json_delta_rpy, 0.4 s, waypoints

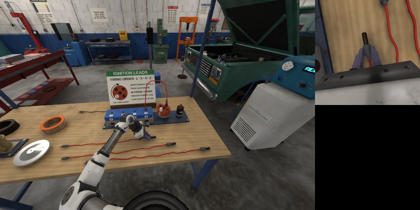R 704 43 18, 5 -51 -86, -100 -8 -1, 20. Base. Camera 256 -3 656, 79 -3 -62, -4 -100 0

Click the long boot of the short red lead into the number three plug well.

{"arm": {"position": {"x": -28.6, "y": 17.4, "z": 74.9}, "rotation": {"roll": 15.9, "pitch": -9.4, "yaw": -13.8}, "grip": 0.00}, "base": {"forward": -0.1, "left": -0.1, "turn_left": 0.0}}
